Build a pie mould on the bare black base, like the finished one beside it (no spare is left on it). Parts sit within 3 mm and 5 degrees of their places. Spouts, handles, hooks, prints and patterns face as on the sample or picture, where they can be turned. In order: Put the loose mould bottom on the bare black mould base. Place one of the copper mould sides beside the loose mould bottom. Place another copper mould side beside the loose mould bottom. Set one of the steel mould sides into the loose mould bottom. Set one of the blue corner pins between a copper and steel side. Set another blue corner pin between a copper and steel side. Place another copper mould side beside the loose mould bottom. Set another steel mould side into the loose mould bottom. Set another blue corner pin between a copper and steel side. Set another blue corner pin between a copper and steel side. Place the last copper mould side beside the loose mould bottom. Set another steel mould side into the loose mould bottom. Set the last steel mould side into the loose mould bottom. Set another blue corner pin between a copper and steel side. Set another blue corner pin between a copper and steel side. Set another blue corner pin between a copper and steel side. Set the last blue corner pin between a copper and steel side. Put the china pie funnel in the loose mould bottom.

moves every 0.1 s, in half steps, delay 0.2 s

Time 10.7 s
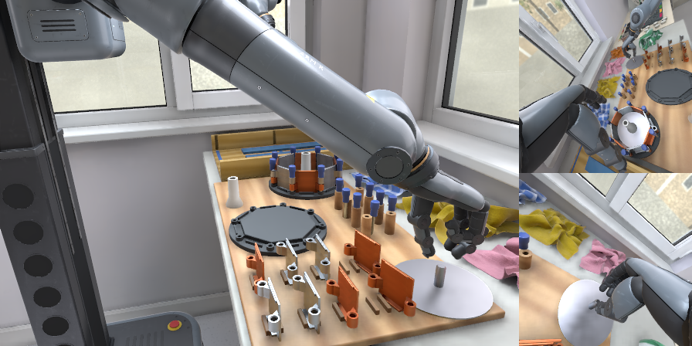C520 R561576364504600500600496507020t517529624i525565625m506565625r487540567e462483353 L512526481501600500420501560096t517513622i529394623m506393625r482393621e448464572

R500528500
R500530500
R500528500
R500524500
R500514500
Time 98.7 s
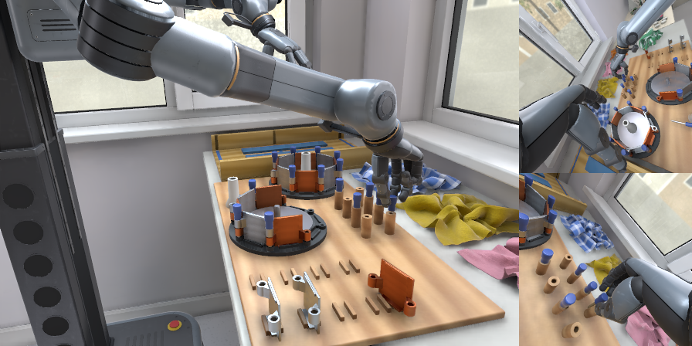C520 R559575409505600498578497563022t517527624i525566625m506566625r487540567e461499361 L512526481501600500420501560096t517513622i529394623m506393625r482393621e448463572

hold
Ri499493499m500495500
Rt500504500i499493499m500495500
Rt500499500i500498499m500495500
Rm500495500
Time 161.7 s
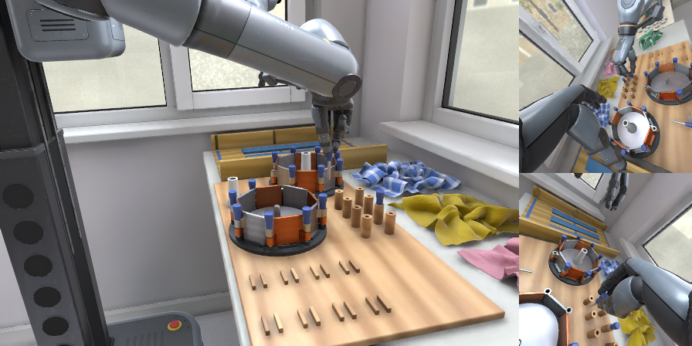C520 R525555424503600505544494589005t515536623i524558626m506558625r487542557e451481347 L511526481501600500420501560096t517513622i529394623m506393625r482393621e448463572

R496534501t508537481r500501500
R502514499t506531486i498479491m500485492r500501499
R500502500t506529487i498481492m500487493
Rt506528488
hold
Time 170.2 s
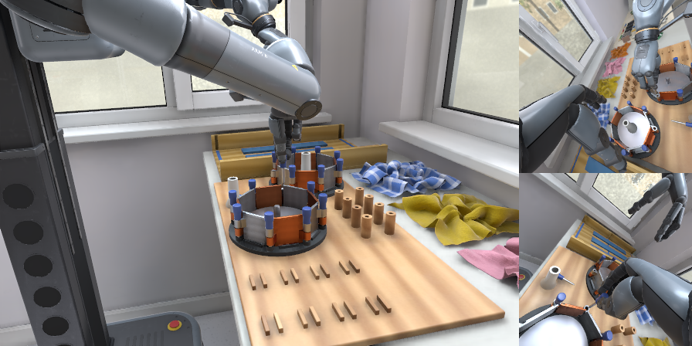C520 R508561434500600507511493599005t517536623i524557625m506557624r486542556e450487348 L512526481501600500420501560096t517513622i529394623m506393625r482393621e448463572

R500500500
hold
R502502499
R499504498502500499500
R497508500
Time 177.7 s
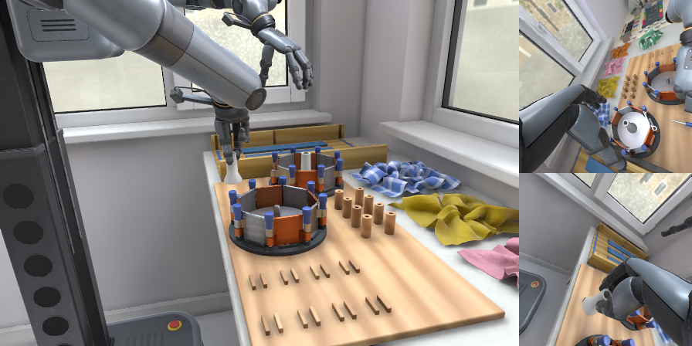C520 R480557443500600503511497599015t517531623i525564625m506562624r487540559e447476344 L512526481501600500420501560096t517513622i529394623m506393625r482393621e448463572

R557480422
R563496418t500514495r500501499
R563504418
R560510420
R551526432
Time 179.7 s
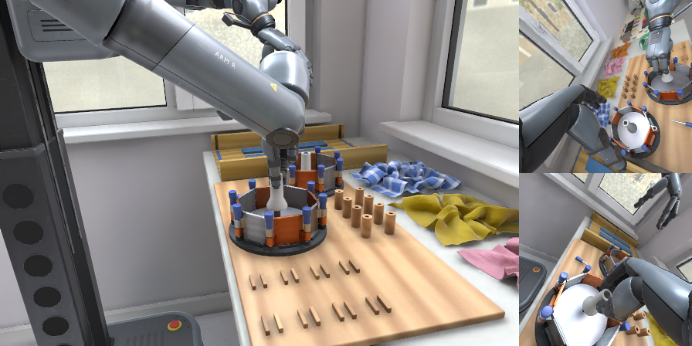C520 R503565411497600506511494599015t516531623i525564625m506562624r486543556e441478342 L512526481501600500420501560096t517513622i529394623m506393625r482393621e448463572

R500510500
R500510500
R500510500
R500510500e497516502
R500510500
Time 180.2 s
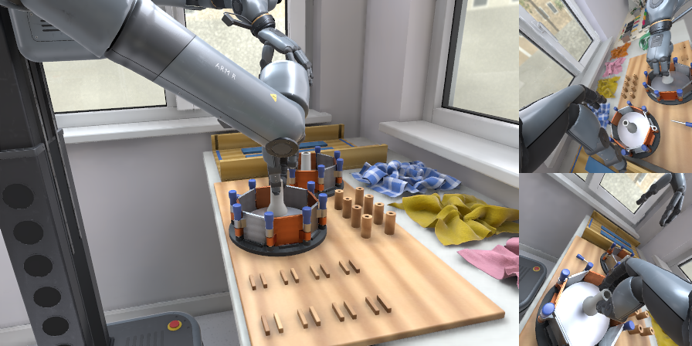C520 R503568411497600506511494599015t516531623i525564625m506562624r486543556e442480343 L512526481501600500420501560096t517513622i529394623m506393625r482393621e448463572

R498512501
R500512500
R500510500
R500510500
R500510500
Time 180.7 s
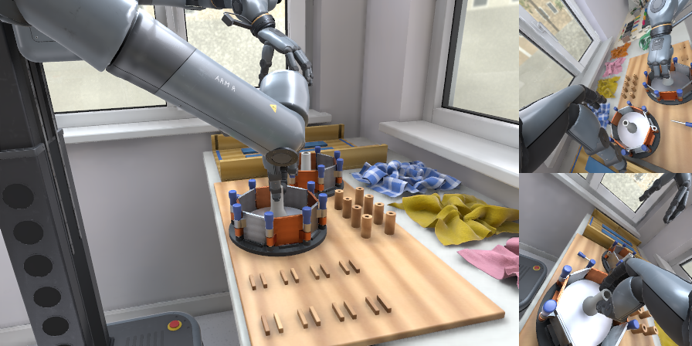C520 R503571411497600506511494599015t516531623i525564625m506562624r486543556e441484344 L512526481501600500420501560096t517513622i529394623m506393625r482393621e448463572

R500508500
hold
hold
R499504498t501507499i500496499m500497499
R499506498t500501500i500499500m500499500
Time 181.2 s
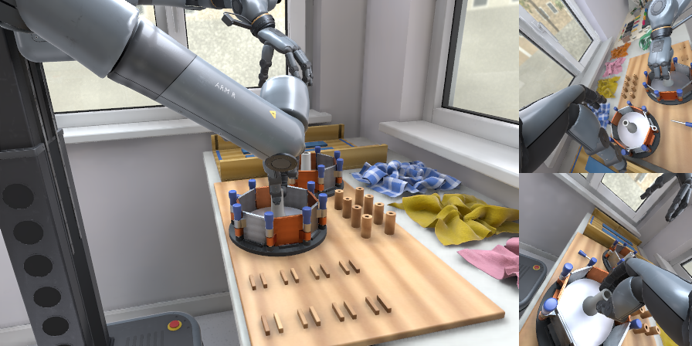C520 R503573412498600506511494599015t516531623i525564625m506562624r486543556e441485344 L512526481501600500420501560096t517513622i529394623m506393625r482393621e448463572

Rt500499500i500501500m500501500
R499504498t500499500i500502500m500502500
R499500498t500498500i500503500m500503500
R500492500t500498500i500503500m500503500
R500478500t500491500i501508500m500509500r500499504
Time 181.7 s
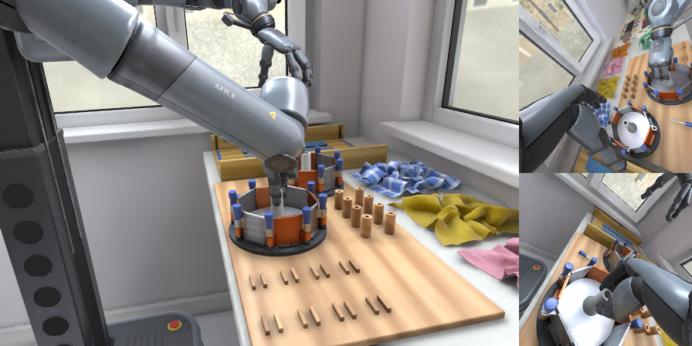C520 R503573411498600506511494599020t516529623i525566625m506565624r486543556e441485344 L512526481501600500420501560096t517513622i529394623m506393625r482393621e448463572

R499464498t500486500i501512500m500514500r500497506
R496446488t500482500i502516500m500517500r500497507
R492432473t500482500i502517500m500518500r500499506
R489430456497500500500t500481500i502518500m500518500r500500504
R485438444496500498500i501512500r500500503
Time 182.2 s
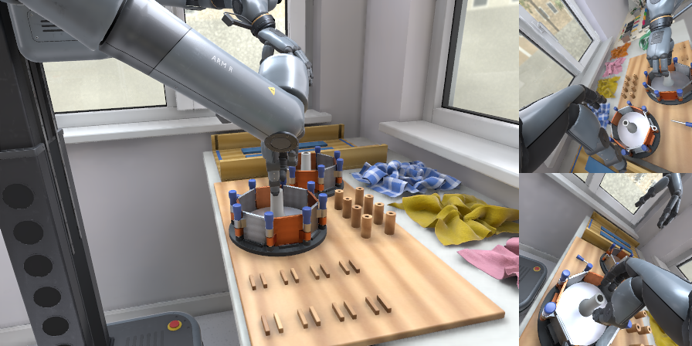C520 R503561408498600506511495599056t516511624i527584625m506583625r487540564e439475341 L512526481501600500420501560096t517513622i529394623m506393625r482393621e448463572

R486450445
R488462454497500500500e496408508
R489470466497498500500e520388527
R488468461497498500500e536364551
R485460444494500499500e526370561
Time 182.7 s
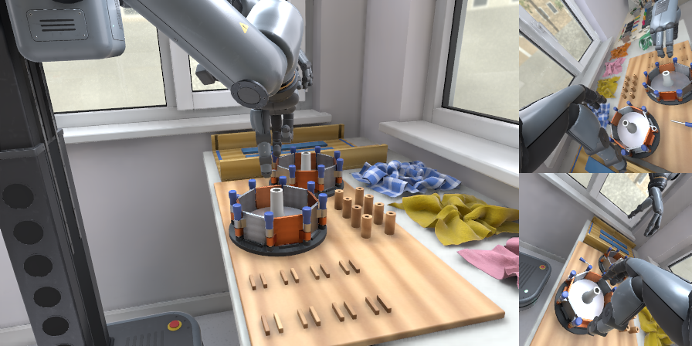C520 R499548395499600503510497599082t516497624i528596625m506596625r487540566e438448342 L511526480501600500420501560096t517513622i529394623m506393625r482393621e448463572

R488452437e500402550
R489460448498502497500
R492474466
R495490484
hold
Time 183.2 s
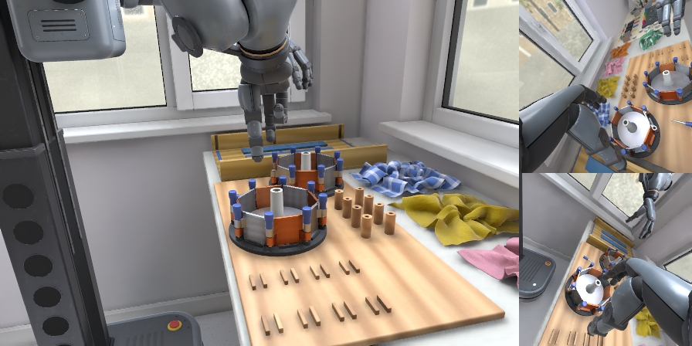C520 R496538382501600500511500599082t516497624i528596625m506596625r487540566e439425354 L511526481501600500420501560096t517513622i529394623m506393625r482393621e448463572

hold
hold
hold
hold
hold
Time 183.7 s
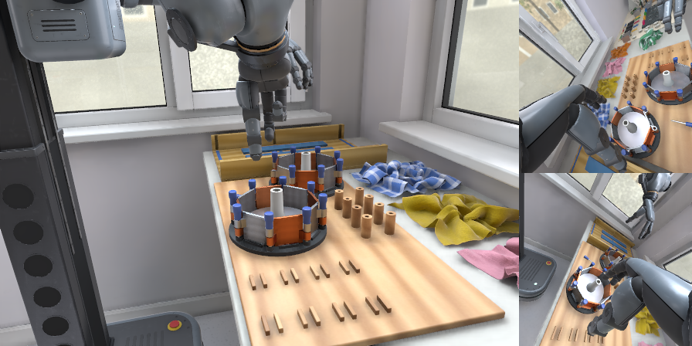C520 R496538382500600500511500599082t516497624i528596625m506596625r487540566e439425354 L512526481501600500420501560096t517513622i529394623m506393625r482393621e448463572

hold
R498500501
R498500501
hold
hold
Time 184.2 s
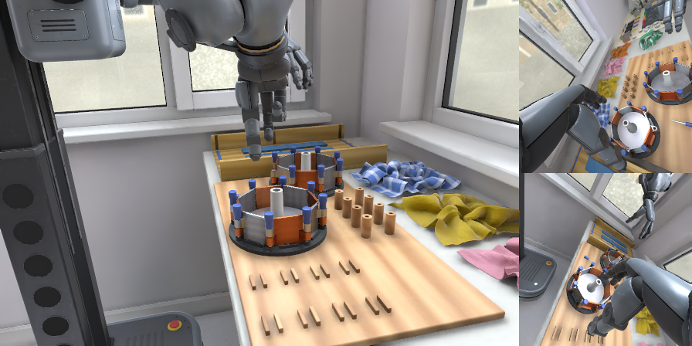C520 R496538382500600500511500599082t516497624i528596625m506596625r487540566e439425354 L512526481501600500420501560096t517513622i529394623m506393625r482393621e448463572

hold
hold
hold
hold
hold
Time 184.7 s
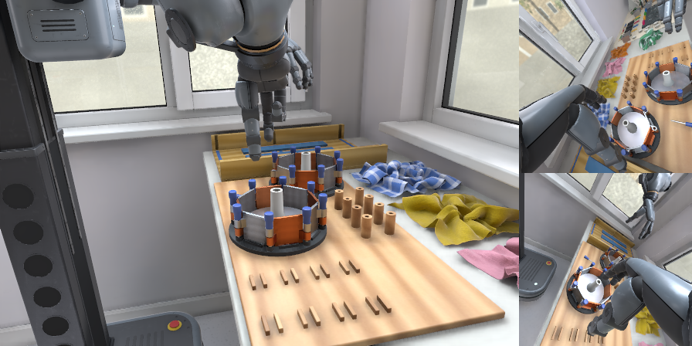C520 R496538382500600500511500599082t516497624i528596625m506596625r487540566e439425354 L512526481501600500420501560096t517513622i529394623m506393625r482393621e448463572

hold
hold
hold
hold
hold
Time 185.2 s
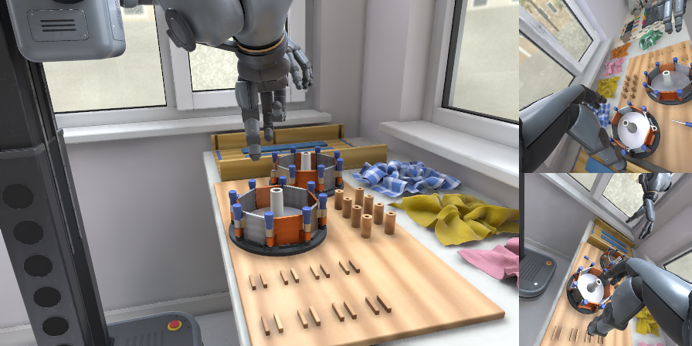C520 R496538382500600500511500599082t516497624i528596625m506596625r487540566e439425354 L512526481501600500420501560096t517513622i529394623m506393625r482393621e448463572

done
